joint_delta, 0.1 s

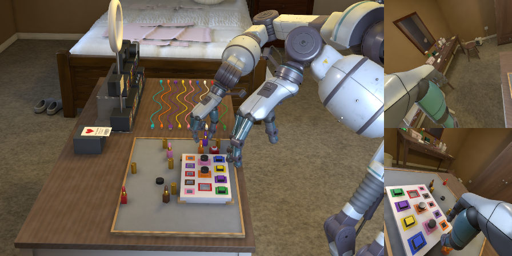R joints 69 78 -66 123 46 -51 49, 606 -352 122, 0 1 -100, 99 14 0, 21, tips 21 30 153, 23 87 155, 8 54 93. L joints 97 48 -52 109 51 -105 63, 749 258 431, 0 0 -100, -94 -34 0, 119, tips 22 14 152, 30 -130 154, 6 -130 154. Torso joints 485. Camera 1245 1068 962, -34 -82 -46, -93 38 2

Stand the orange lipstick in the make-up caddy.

R493512503502491499524497t500503500i500496500m500500501
